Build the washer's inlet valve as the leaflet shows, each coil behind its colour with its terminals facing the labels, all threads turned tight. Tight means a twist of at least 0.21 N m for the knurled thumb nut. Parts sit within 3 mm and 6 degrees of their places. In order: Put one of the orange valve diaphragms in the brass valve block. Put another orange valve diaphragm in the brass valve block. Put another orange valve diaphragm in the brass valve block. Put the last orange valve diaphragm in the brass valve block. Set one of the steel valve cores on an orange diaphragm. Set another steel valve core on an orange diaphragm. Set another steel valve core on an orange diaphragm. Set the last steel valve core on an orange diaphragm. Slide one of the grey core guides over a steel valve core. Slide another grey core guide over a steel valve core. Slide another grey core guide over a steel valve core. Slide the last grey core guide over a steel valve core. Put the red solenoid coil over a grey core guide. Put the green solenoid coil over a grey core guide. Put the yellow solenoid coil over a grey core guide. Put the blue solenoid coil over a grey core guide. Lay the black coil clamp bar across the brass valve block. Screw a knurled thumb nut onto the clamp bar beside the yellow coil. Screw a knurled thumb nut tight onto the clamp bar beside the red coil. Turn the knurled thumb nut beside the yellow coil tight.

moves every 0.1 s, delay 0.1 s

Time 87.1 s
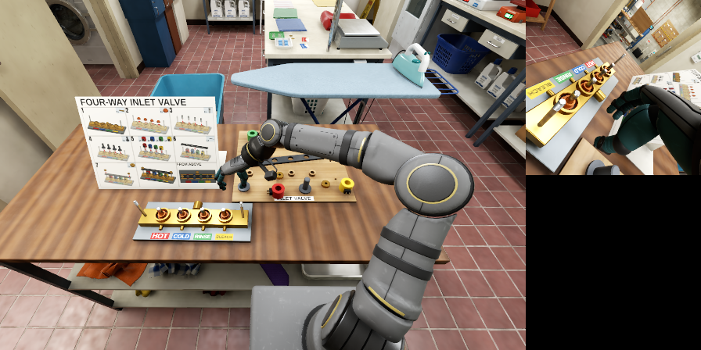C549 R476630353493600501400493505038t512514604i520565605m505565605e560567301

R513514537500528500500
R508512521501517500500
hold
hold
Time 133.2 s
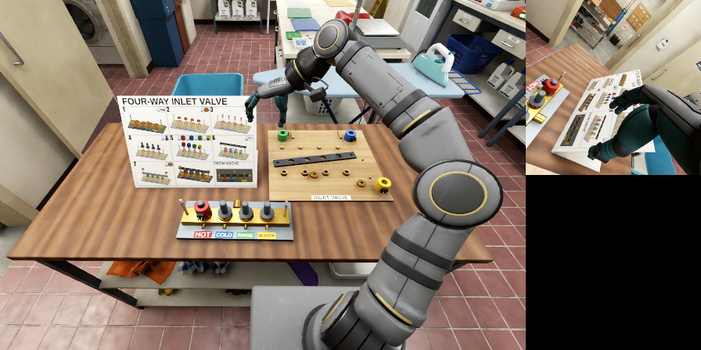C549 R500582369488599501404488526062t513502605i520576606m506576606e562565298

R525518578502531501500
R521540570502531501500
R517558562502531500500e503519515
R515568556502530500500e507518511
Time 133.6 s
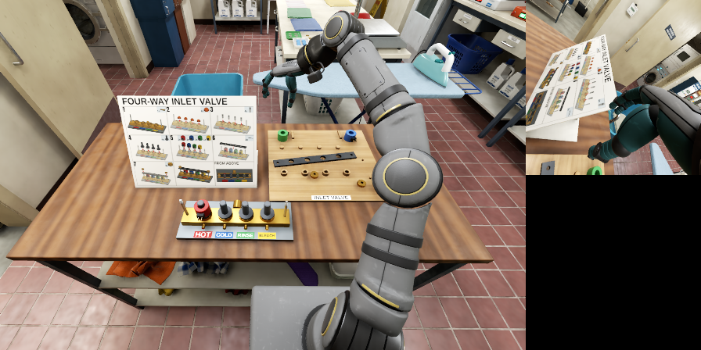C549 R509584393488599506417487555062t513502605i520576606m506576606e554571308

R514572554503530500500
R513574553503530501500
R513574554503530501500
R513574554502530501500
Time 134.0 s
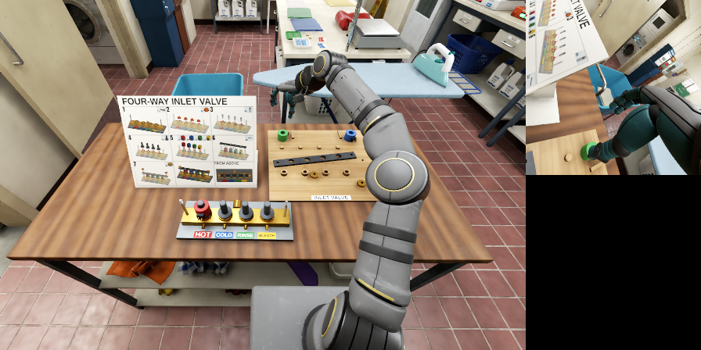C549 R514605410490599511439485578062t513502605i520576606m506576606e555576312

R512573551502529500500
R509571546502526499500
R506563533502518499500
R502551519
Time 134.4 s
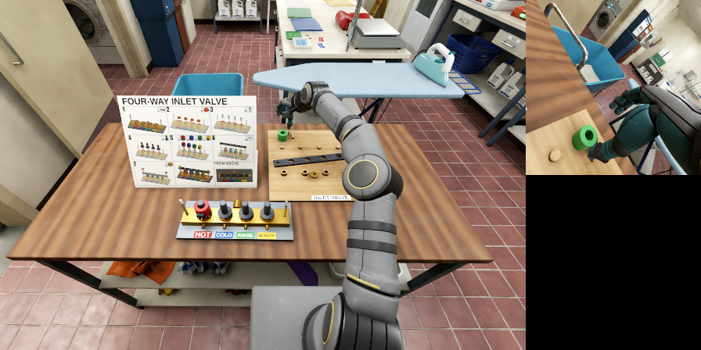C549 R518627426493599515466484593062t513502605i520576606m506576606e549586319

R500534508
hold
hold
hold
